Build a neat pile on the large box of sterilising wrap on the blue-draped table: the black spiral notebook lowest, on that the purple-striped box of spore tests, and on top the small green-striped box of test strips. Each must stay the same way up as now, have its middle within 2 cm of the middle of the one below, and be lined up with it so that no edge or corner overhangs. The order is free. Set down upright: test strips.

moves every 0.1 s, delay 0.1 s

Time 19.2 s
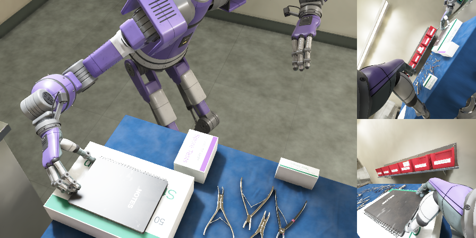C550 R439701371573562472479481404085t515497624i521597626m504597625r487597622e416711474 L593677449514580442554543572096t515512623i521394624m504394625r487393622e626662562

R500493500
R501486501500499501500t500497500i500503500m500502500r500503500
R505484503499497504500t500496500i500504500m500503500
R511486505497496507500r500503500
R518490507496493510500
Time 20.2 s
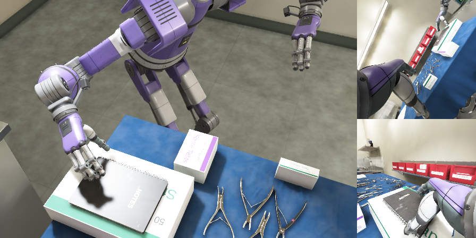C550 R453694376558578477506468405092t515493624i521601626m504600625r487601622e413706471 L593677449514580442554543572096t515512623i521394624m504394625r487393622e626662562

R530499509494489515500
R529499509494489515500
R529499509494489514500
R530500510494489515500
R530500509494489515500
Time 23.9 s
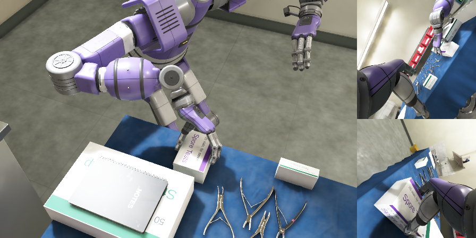C550 R513711393482585451594500465094t515493624i520603625m504602625r487602622e424668429 L593677449514580442554543572096t515512623i521394624m504394625r487393622e626662562

Ri501501500m500495500r500496500
R499502500m500495500r500496500
Rm500495500r500496500
Rt501504501i501499500m499500500
Rt501508502i500496501m500499500r500499500
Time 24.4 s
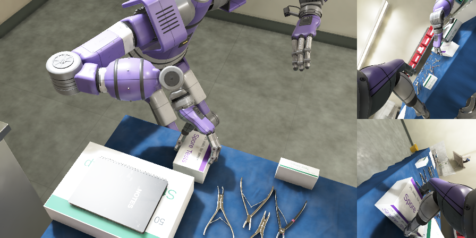C550 R513711393481585451593500465094t514491624i520604625m504596625r487596622e424668429 L593677449514580442554543572096t515512623i521394624m504394625r487393622e626662562

Rt501513503i500494502m500498500
R500499500t500513502m500496500
R500492500i500494502m500495500r500499500
R500484499500501500500i500492502
R500476499500504500500m500495500
R500471499499507500500
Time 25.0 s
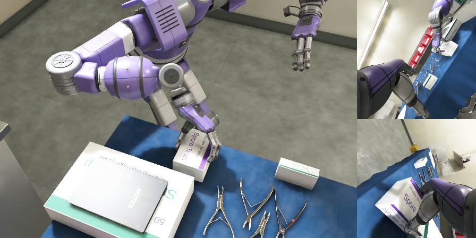C550 R512708393481585451593500464089t515495625i521603625m504597625r487595622e424668429 L593677449514580442554543572096t515512623i521394624m504394625r487393622e626662562

R500468499499511500500i500496501m500494500
R499467498500514500500
R495469495500517500500
R491472493500519500500
R485478489500519500500
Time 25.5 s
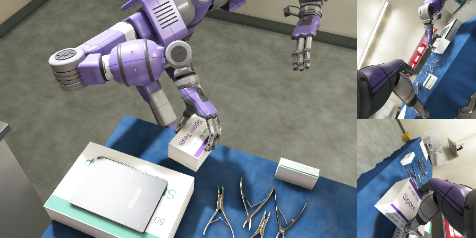C550 R511691392471585456583500444088t515496625i521601626m504597625r487594622e430660424 L593677449514580442554543572096t515512623i521394624m504394625r487393622e626662562

R480485486500518500500
R476491483500519500500
R474495481500519500500
R473498480500518501500
R472499480500519501500
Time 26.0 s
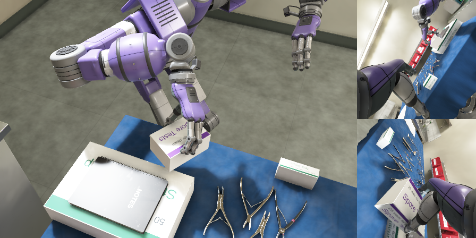C550 R499684385458585470558500419088t515496625i521601626m504597625r487594622e432657423 L593677449514580442554543572096t515512623i521394624m504394625r487393622e626662562

R472499480499519500500
R471500480499519500500
R471500481500518501500
R471499480500518500500
R472499480500518500500
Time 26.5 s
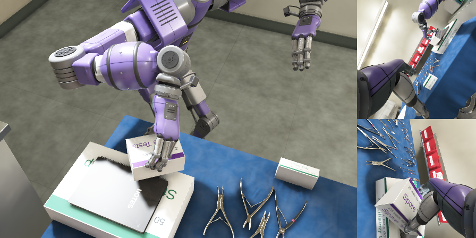C550 R483684375449585487526500403088t515496625i521601626m504597625r487594622e430658424 L593677449514580442554543572096t515512623i521394624m504394625r487393622e626662562

R471499480500519501500
R472500480499519501500
R473501481499518500500
R477502483499518500500e505500495
R481505487500518500500t499510501i499496501m501494500
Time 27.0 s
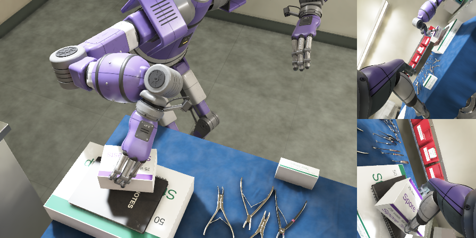C550 R469684366448585503494500400088t515496625i521601626m504597625r487594622e431658424 L593677449514580442554543572096t515512623i521394624m504394625r487393622e626662562

R487508491500516501500
R493507494499513501500
R497506497499509500500
R500505499500506500500
R500503500500503500500
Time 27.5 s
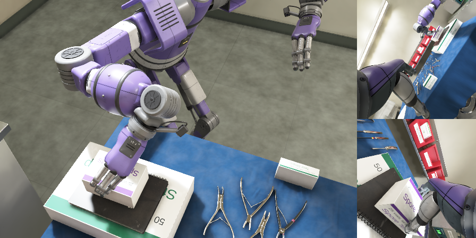C550 R461687361451585518465500406088t514496624i520601626m505597625r487594622e435657421 L593677449514580442554543572096t515512623i521394624m504394625r487393622e626662562

hold
hold
hold
R502502500498500499500
R503505499497500499500
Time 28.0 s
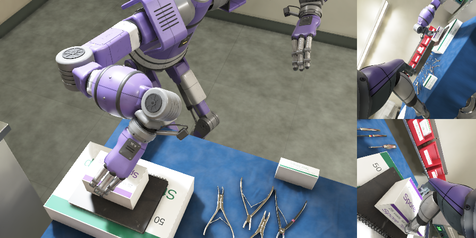C550 R461688361452585520462500408088t514496624i520601626m505597625r487594622e436656421 L593677449514580442554543572096t515512623i521394624m504394625r487393622e626662562

R502506499497499499500
R501506499t499507502i500497501m500495501
R500505500t500502500i500499500m500498500
R500503500t501500500i500501500m500501500r500501500
R500503500t501500500m500502500r500502500
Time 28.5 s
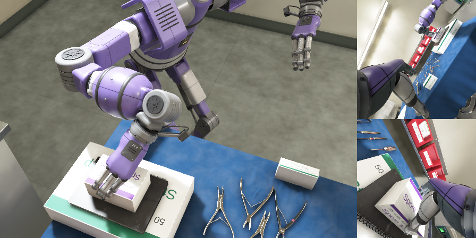C550 R462690360453587516463496407089t514494624i520601626m504597625r487594622e435657421 L593677449514580442554543572096t515512623i521394624m504394625r487393622e626662562

Rt500499500i500502500m500502500r500503500
Rt500498500i500501500m500503500r500503500
Rt501495499i501501500m500507500r500507500
Rt501494499i501502500m500507500r500508500
Rt502495499i502502500r500508500
hold
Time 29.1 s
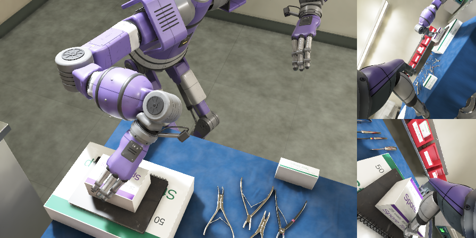C550 R462691360453587516463497407096t514489623i520605624m504604625r487602622e435657421 L593677449514580442554543572096t515512623i521394624m504394625r487393622e626662562

R500499500t501501500m500501500
R502491499
R505483499i500501500
R511478500499500499500
R518477501498500497500t499509502i500497501m500497500r500497500
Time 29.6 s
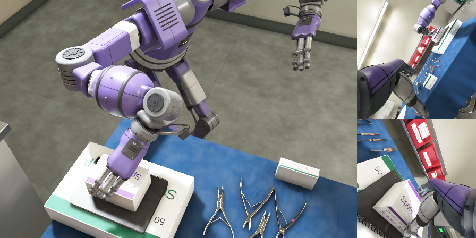C550 R463688360453587516463497407096t516488623i521605625m504606625r487607622e436656420 L593677449514580442554543572096t515512623i521394624m504394625r487393622e626662562

R527481503498500494500t500514502i500490501m500492500r500492500
R536487505497500491500t500517501i500485501m500488500r500489500
R544494508496500489500t500512500m500488500r500489500
R550499510495500487500t500510500i500490500m500488500r500489500
R552502510495500486500i500496500m500489500r500489500e518482496
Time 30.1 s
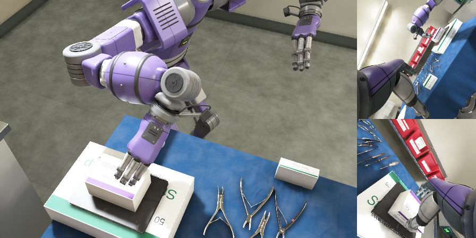C550 R480679362465593511462497407073t515505624i521591626m504595625r487596622e443649417 L593677449514580442554543572096t515512623i521394624m504394625r487393622e626662562

R552503510495500486500i500496500m500495500r500496500e518478498
R551505511495500486500i500496500m500496500r500496500e517484498
R550509511495500486500t500503500i500499500m500501500r500497500
R551511510495500486500t500508500i500498500m500499500
R551512510495500486500t500499500
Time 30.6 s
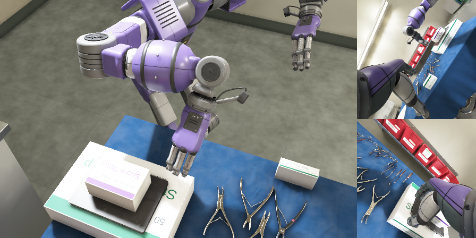C550 R506681367487599503461497408060t515510625i521585626m504585625r487587622e453641415 L593677449514580442554543572096t515512623i521394624m504394625r487393622e626662562

R551513511495500485500t500503500i500496500m500497500
R550513510495499485500t500495500i500499500m500498500
R550513510495499486500
R551514510494500486500e526505494
R551514510494500486500e528508494
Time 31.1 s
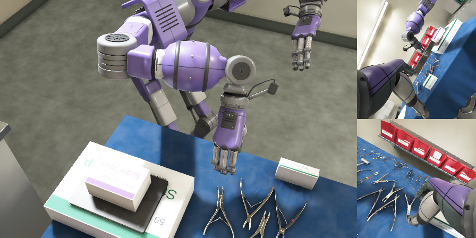C550 R538689372515599492461499408056t515512625i521583626m504583625r487584622e466640412 L593677449514580442554543572096t515512623i521394624m504394625r487393622e626662562

R550514510495500486500e528510495
R550513511495500485500e530511496
R549513510495500486500 L500500500
R544512509495499488500
R539511508496499489500
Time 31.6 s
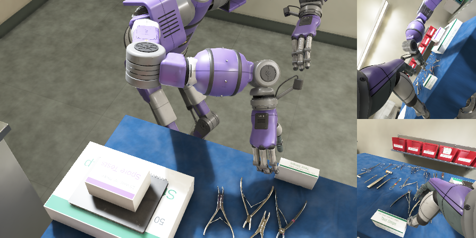C550 R567696377540590482461499408058t515510625i521583626m504583625r487584622e483645410 L593676449514580442554543572096t515512623i521394624m504394625r487393622e626662562

R527507505497500492500
R516505503498500495500
R507502501
hold
hold
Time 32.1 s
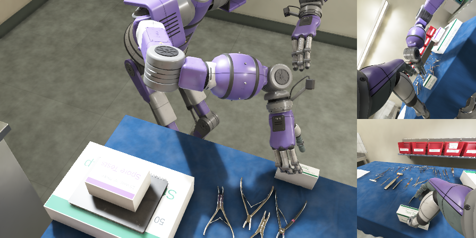C550 R580700380551583478461500408058t515510625i521583626m504583625r487584622e492648410 L593677449514580442554543572096t515512623i521394624m504394625r487393622e626662562

hold
R501506500
R503512500500500499500t500502500i500497500m500497500r500497500
R504516499t500504500i500495500m500495500r500495500
R503518499m500495500
R503518499t500504500i500497500r500496500
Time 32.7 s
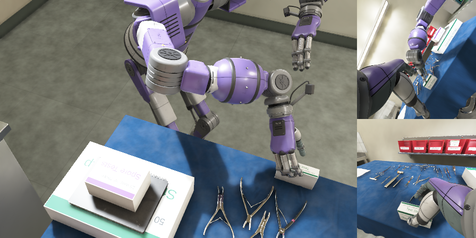C550 R582704380552583478461500408054t515512625i521581626m504581626r487582622e493650410 L593677449514580442554543572096t515512623i521394624m504394625r487393622e626662562

R503516499t500501500m500499500
R502514499t500505499i500496499m500498499
R501511499t499503500i500497500m500496500r500497500
R501508500t499505500i500495500m500495500r500494500
R501505500t500504500i500496500m500496500
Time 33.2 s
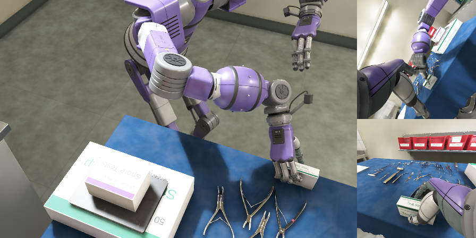C550 R583712379552583478461500408043t515517624i521575625m504576625r488577622e496653410 L593677449514580442554543572096t515512623i521394624m504394625r487393622e626662562

Rt500505500i500495500m500495500r500494500
Rt500504500i500495500m500495500r500494500
Rt500504500i500495500m500495500r500494500
Rt500505500i500495500m500495500r500494500
Rt500505500i500495500m500495500r500494500
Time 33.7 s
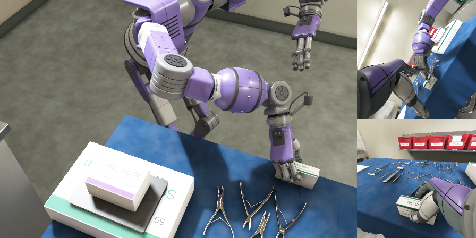C550 R583713379552583478461500408031t515523625i521568625m504569625r488568622e496654410 L593677449514580442554543572096t515512623i521394624m504394625r487393622e626662562

Rt500500499i500498500m500495500r500494499
Rt500502500m500499500r500498499
Rt500508498i500497499r500498499
Rt500514497i500495498m500500499
Rt500515497i500494499m500498499r500499500
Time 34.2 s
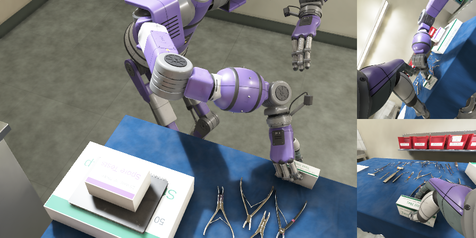C550 R583713379552583478461500408027t516524625i521566625m504566626r487564622e496654410 L593677449514580442554543572096t515512623i521394624m504394625r487393622e626662562

R500499500i499493498m500497499
R499492500t500512497r500498499
R497484500e493496499
R490478499
R481476497
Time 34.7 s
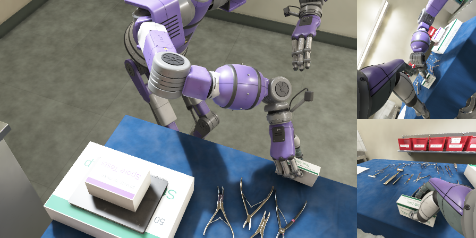C550 R582708379552583479461500408025t516525624i521566625m504565625r487564622e495653410 L593677449514580442554543572096t515512623i521394624m504394625r487393622e626662562

R470475494
R461475493
R454476492
R452477492
R450478492t499512497r501499500
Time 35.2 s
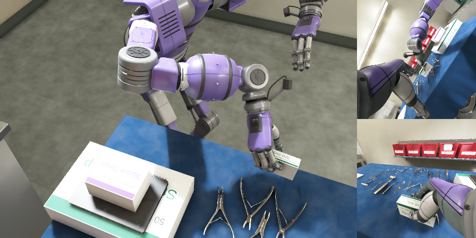C550 R565696376552583478461500408025t516525624i520566625m504565625r487564622e476647409 L593677449514580442554543572096t515512623i521394624m504394625r487393622e626662562

R451480492
R450480492
R449481492e451515514
R449481492
R449481491
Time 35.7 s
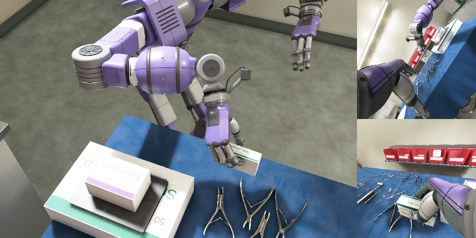C550 R538685372552583478462500408025t515525624i520566625m504565625r488565622e448650415 L593677449514580442554543572096t515512623i521394624m504394625r487393622e626662562

R449480491
R449481491
R449482491
R448483491
R448487492
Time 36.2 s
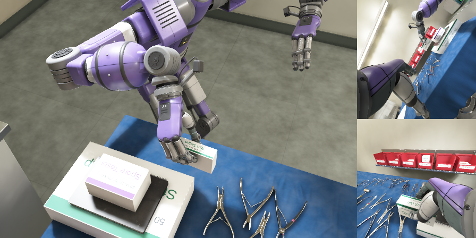C550 R507673367552583478461500408025t515525624i520566625m504565625r488565622e428661426 L593677449514580442554543572096t515512623i521394624m504394625r487393622e626662562

R448492492
R446495491
R447498491
R450501491e488518518
R454504492e490514516
